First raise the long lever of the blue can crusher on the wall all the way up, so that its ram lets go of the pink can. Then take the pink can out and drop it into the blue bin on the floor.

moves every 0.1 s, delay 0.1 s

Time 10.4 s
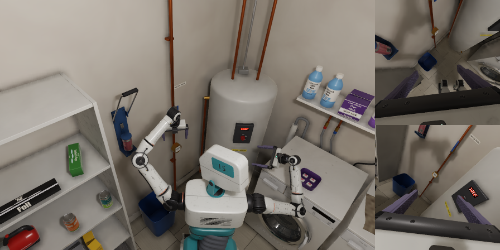C540 R625810538430544556538457582128e673832446 L485762527501596529599496511128e440739463

hold
L505497502500501497500
L514493506499503491460
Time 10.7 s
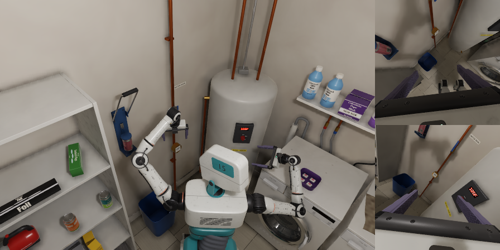C540 R625810538430544556538457582128e673832446 L485762527501596529599495511128e440739463

L522488510498506485460
L528484513498508479460
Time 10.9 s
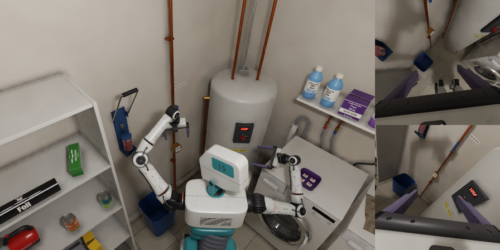C540 R625810538430544556538457582128e673832446 L489759529511595528599487508128e441739464

L530481514498508476500
L528480513497508474476
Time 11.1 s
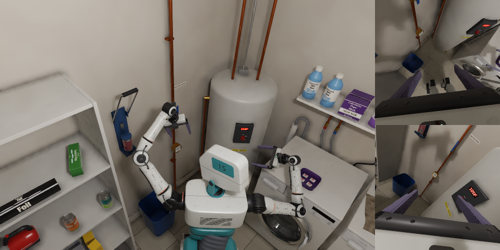C540 R625810538430544556538457582128e673832446 L496756532529592525595470502098e441740468

L525480512497508474500
L521480511497508474500
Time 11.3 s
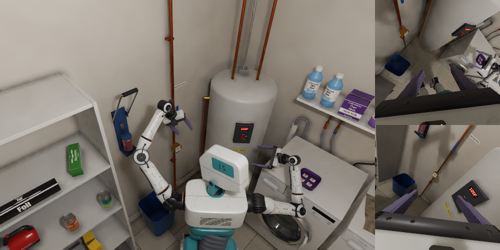C540 R625810538430544556538457582128e673832446 L502751535548585521587452497085e441743472

L518480509497508474500
L515481508497507474500
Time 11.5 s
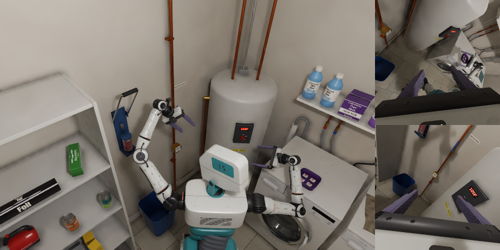C540 R625810538430544556538457582128e673832446 L506746537565574515576435493085e439746476

L512481507497507474500e488519510
L509481506497507474500
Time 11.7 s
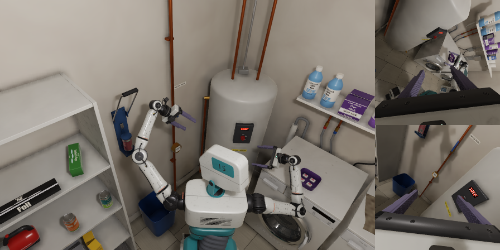C540 R625810539430544556538457582128e673832446 L510741539582556508557418491085e436753480

L506480505496507474500
L503481504495507474500
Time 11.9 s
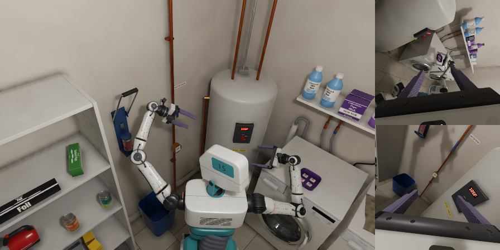C540 R625810538430544556538457582128e673832446 L511737541592539502539408491085e433758483

L500481504495507474500
L498481503495507474500
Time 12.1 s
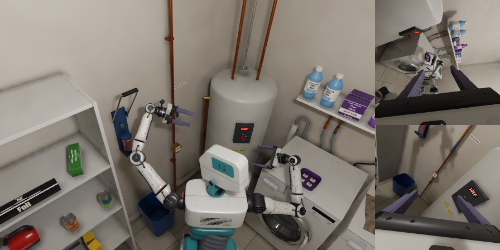C540 R625810538430544556538457582128e673832446 L511732541598519496519402493085e431764485

L496482502495507474500
L493482501495506474500
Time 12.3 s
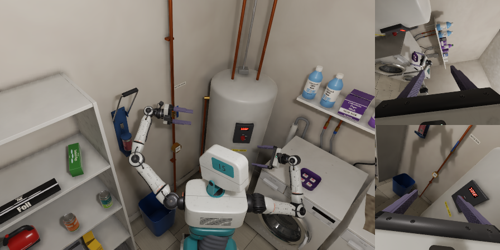C540 R625810538430544556538457582128e673832446 L511729542600504492504400495085e430767486

L490482501494506474500e491525504
L488482500494507475500
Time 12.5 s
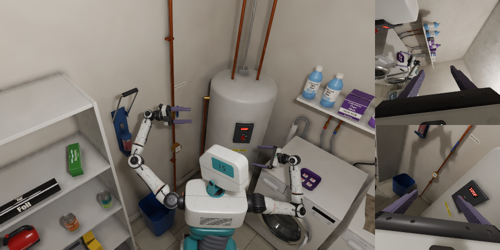C540 R625810539430544556538457582128e673832446 L509725542598484488484401499085e428773488

L486482500494507475500
L484483500493506474500
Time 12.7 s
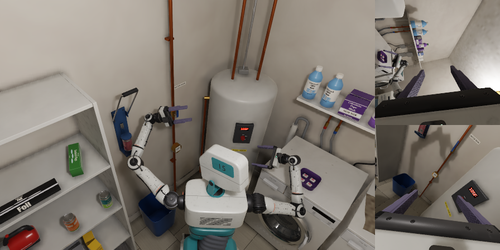C540 R625810539430544556538457582128e673832446 L505720542590460483461408507085e426781489

L481484499493506474500
L479484498493506475500
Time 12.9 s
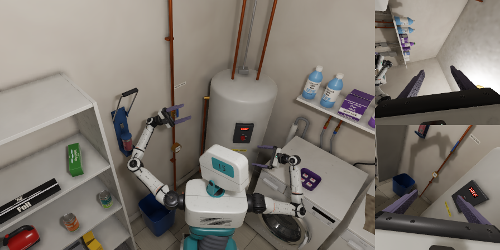C540 R625810538430544556538457582128e673832446 L502717542582446482447416512085e425784490

L477484498492506475500
L474485497492507475500e498518500
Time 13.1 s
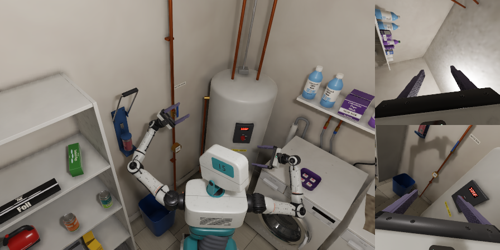C540 R625810539430544556538457582128e673832446 L497714542570430482433428519085e424790490

L472485497492507475500
L471485497491507475500
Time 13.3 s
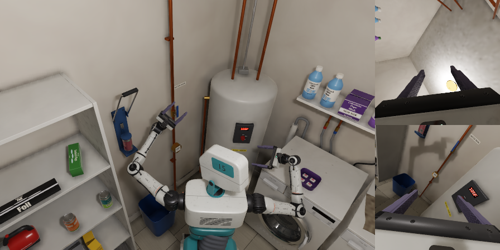C540 R625810538430544556538457582128e673832446 L491711541554417484422444527085e424794490

L469486497491507475500
L466487496491507475500
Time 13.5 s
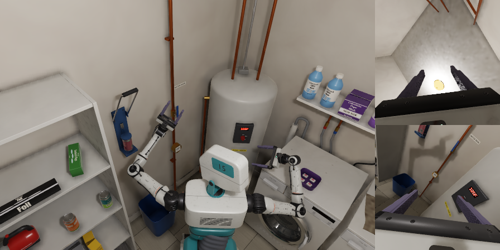C540 R625810538430544556538457582128e673832446 L485707540536408488414462534085e424798490

L464487495490507475500
L462486495490507476500e500510499
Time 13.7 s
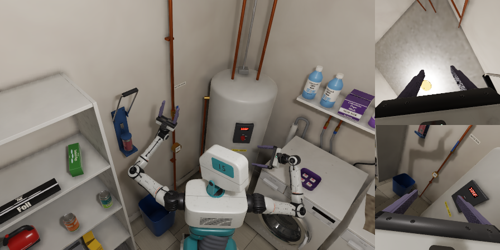C540 R625810539430544556538457582128e673832446 L477704539517402493411481541085e424802490

L460486494490508476500e500505499
L458487493489508476500e498502498
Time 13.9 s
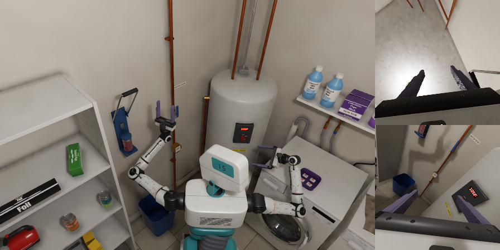C540 R625810539430544556538457582128e673832446 L468701538499400500411501546085e424805490

L456486494488508476500e500499500
L454484494488508477500e501494501
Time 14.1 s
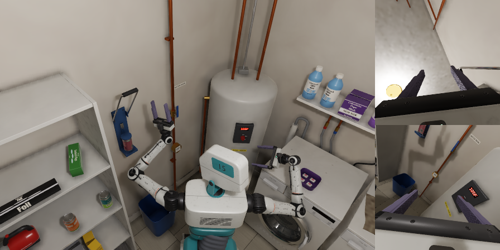C540 R625810539430544556538458582128e673832446 L456697536477404512418526551085e424805490

L453483494489509478500e497488498
L451481494489509479500
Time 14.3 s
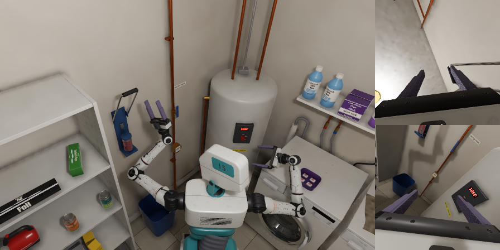C540 R625810538430544556538457582128e673831446 L449695535465408520425540553085e423804489

L453477497489508482500
L457475500490507485500
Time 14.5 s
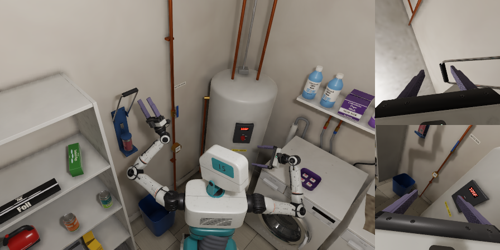C540 R625810539430544556538457582128e673832446 L438690533453417529436555554085e423801489

L464477503493506489500
L474480505496504493500
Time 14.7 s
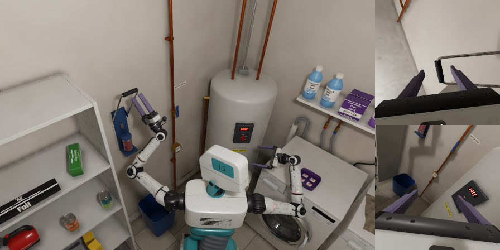C540 R625810538430544556538457582128e673832446 L427683533446425539447566553085e423794489

L481483506498502497500
L486485507499501499500
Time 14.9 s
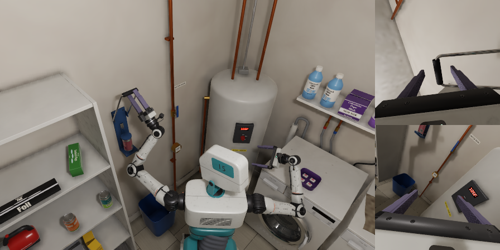C540 R625810538430544556538457582128e673832446 L424680534444427540449568553085e424793490

L491490506
hold
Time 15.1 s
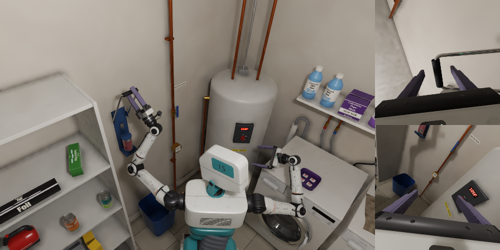C540 R625810538430544556538457582128e673832446 L421677536444428541450569553085e425791490

hold
L500500499
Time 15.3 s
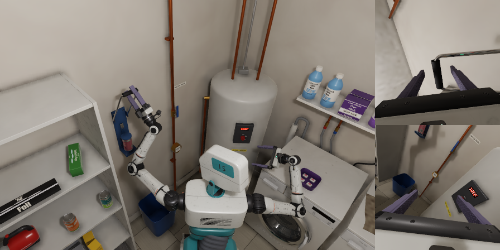C540 R625810538430544556538457582128e673832446 L420676536444428541450569553085e425790490

L500500500500500500460
L500500500500500500460
L500500500500500500460
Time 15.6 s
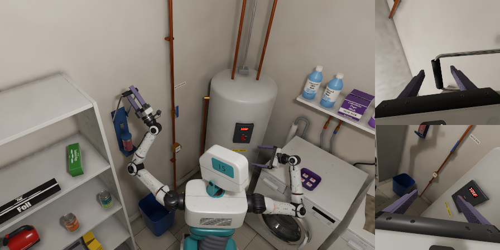C540 R625810538430544556538457582128e673832446 L420676536444428541450569553084e425790490

L500500500500500500460
L500500500500500500460
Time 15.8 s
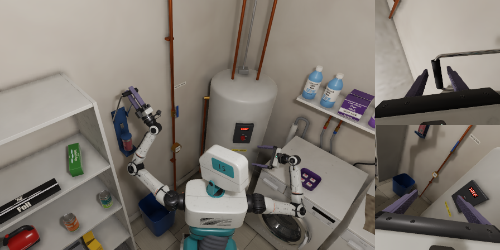C540 R625810538430544556538457582128e673832446 L420676536444428541450569553051e425790490

L500500500500500500460
L500500500500500500460
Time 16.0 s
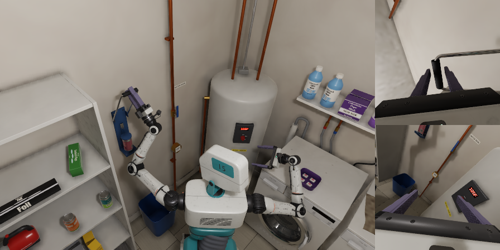C540 R625810538430544556538457582128e673832446 L420676536444428541450569553037e425790490

L500500500500500500474
hold
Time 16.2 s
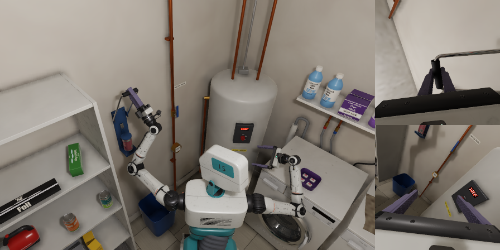C540 R625810539430544556538457582128e673832446 L420676536444428541450569552023e425790490

L496497504498500498500
L490492511496500496500
L482487519493500493500
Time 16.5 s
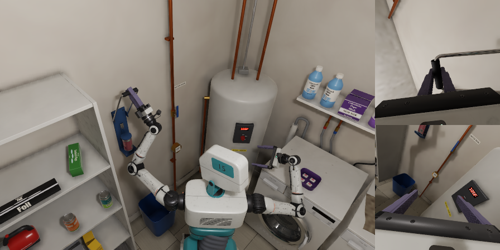C540 R625810538430544556538457582128e673832446 L420676537444429542451570552024e425789491

L476485525491500491500
L473485527491500491500e523472513
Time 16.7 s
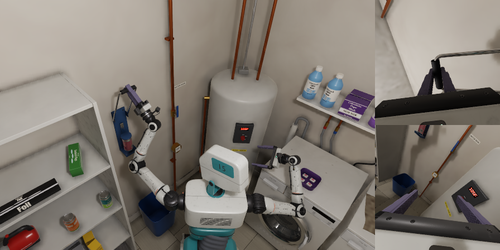C540 R625810538430544556538457582128e673832446 L416673541440434546454575548024e428785493

L472486528491500491500e529474516
L472489528491500491500e533472515
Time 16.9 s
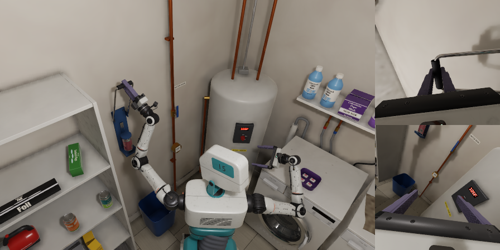C540 R625810538430544556538457582128e673832446 L410670547436443551460582542024e433779496

L472491527491500491500e533469509
L474494525491500491500e533467503
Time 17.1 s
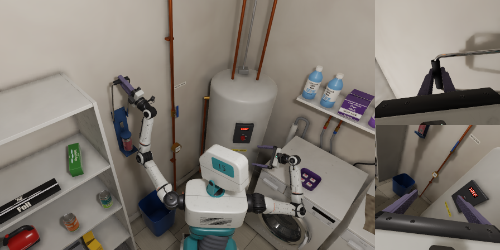C540 R625810539430544556538457582128e673832446 L404668554432452555466587535024e440773499

L477496522493499492500e529466497
L480497518494499493500e524468490
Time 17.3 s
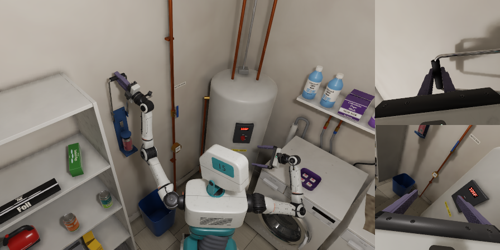C540 R625810539430544556538457582128e673832446 L398666560429461558472592529024e448765500

L484498515495500494500e520469486
L490499509497500497500e512478489
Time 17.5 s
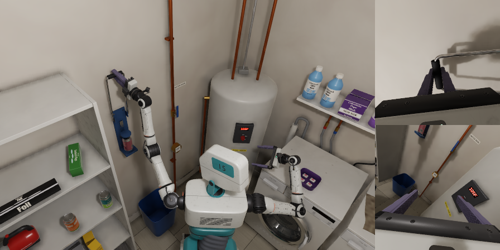C540 R625810539430544556538457582128e673832446 L394666564427467560477594524024e453758498

L496499503
L496499503500500500500
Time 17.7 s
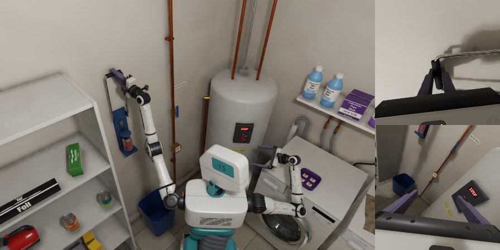C540 R625810538430544556538457582128e673832446 L392666566426471561480596521024e456753496

hold
L496499503500500500531
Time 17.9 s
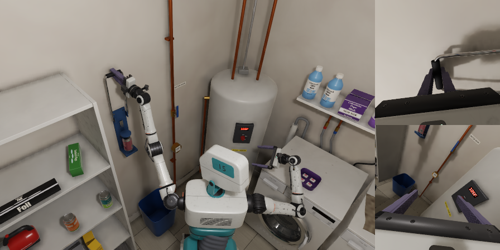C540 R625810538430544556538457582128e673832446 L392666566426472561480596521024e456753496

L498500502
L499500501500500500536
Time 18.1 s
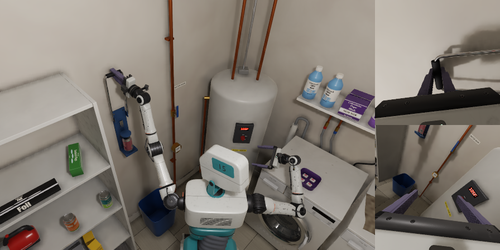C540 R625810538430544556538457582128e673832446 L392666566426472561480596520024e457752496

L500500500
hold
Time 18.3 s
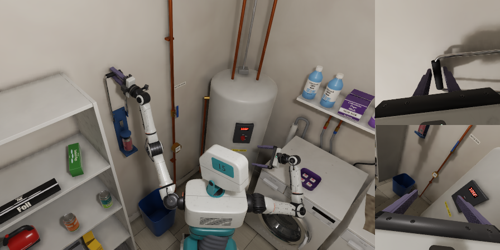C540 R625810539430544556538457582128e673832446 L392666566426472561480596520049e457752495

hold
hold
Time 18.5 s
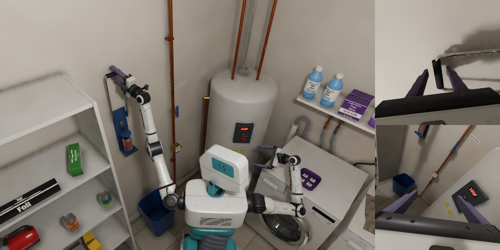C540 R625810538430544556538457582128e673832446 L392665566426472561480596521060e457752495

L504503497e502509508
L511506491501500500500e505518516
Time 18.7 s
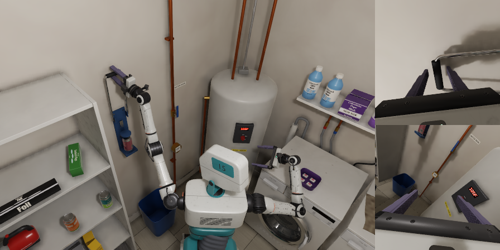C540 R625810539430544556538457582128e673832446 L392666566426472561480596520060e457752495

L520512484502500499500e512526523
L526520476503500496500e516532525
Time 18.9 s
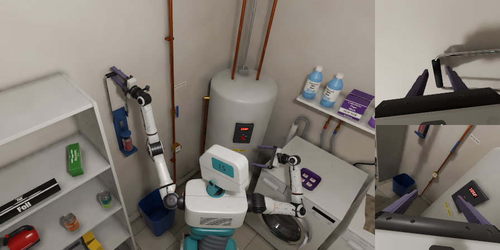C540 R625810538430544556538457582128e673832446 L395667564426471561480596521060e458756499

L528528473506500492500e516534524
L526535474508500489500
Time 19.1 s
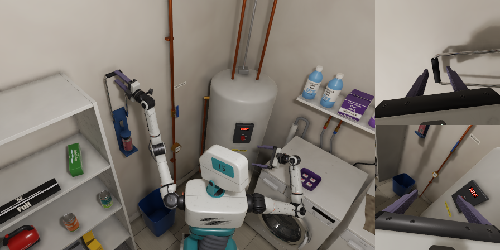C540 R625810539430544556538457582128e673832446 L401671559426472560483596523060e461763505

L521540479510500487500
L515542484511500486540
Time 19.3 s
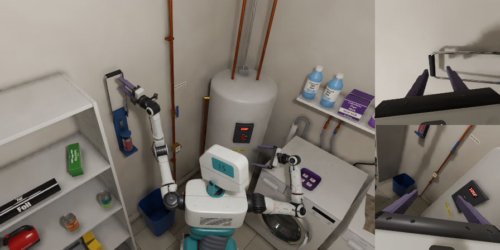C540 R625810538430544556538457582128e673832446 L408681552423474559492595531060e466775512

L510543489511499485500
L507544492511499485500
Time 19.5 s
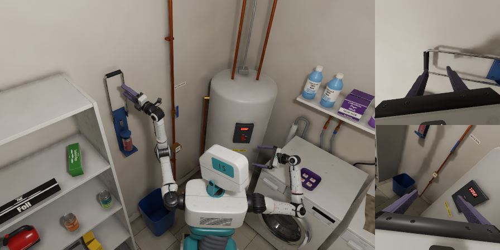C540 R625810538430544556538457582128e673832446 L410688550422476557500593538060e467779513

L505544495511500485500
L502545497510500484500e511528505
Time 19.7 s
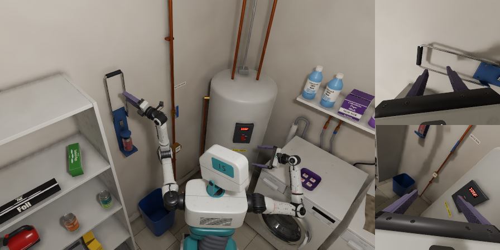C540 R625810538430544556538457582128e673832446 L412698548419480555509589546068e471786515

L500546498510499484500e508526503
L498547500509499485500
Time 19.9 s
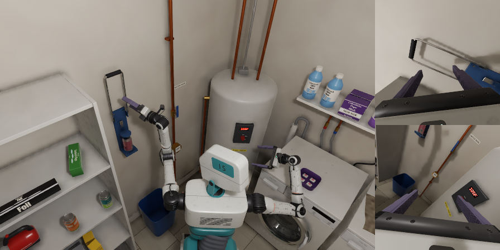C540 R625810538430544556538457582128e673832446 L412710547417487554522581554100e474796517

L497548501509500485500
L497549502509500484500
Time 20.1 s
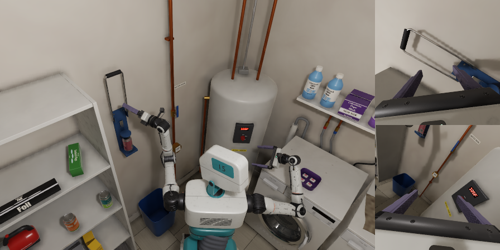C540 R625810538430544556538457582128e674832446 L412718547416491553529576559100e475799517

L497552503508500484500
L496553504508499484500
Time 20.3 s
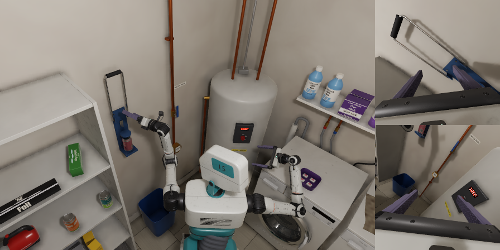C540 R625810538430544556538457582128e674832446 L411729547415497553538567564100e478806517

L495553505507499483500
L495554505506500483500e511524494
